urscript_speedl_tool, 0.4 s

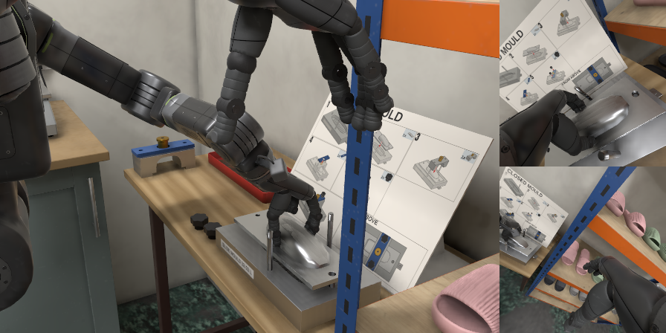R 33 118 400, 0 100 0, 92 0 40, 96, tips 15 -12 123, 21 106 124, 4 106 125, -13 107 122, -28 104 102. L 73 447 798, 0 100 -1, -88 -1 -48, 49, tips 15 -14 125, 25 -78 125, 7 -78 125, -10 -43 56, -22 -42 51. Base. Camera 524, 0 37 93, 100 1 0

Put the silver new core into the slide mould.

speedl(in_tool([0.000, 0.000, 0.000, 0.00, 0.00, 0.00]), a=5) # right
rq_move(0) # right
set_thumb([0.000, 0.000, 0.000]) # right
set_index([0.000, 0.000, 0.000]) # right
set_middle([0.000, 0.000, 0.000]) # right
set_ring([0.000, 0.000, 0.000]) # right
set_little([0.000, 0.000, 0.000]) # right
speedl(in_tool([0.000, 0.000, 0.034, 0.00, 0.00, 0.00]), a=5) # left
rq_move(164) # left
set_thumb([-0.002, 0.014, 0.011]) # left
set_index([0.003, -0.010, 0.004]) # left
set_middle([0.001, -0.006, 0.004]) # left
set_ring([0.000, 0.000, 0.000]) # left
set_little([0.000, 0.000, 0.000]) # left
set_base([0.000, 0.000, 0.000])
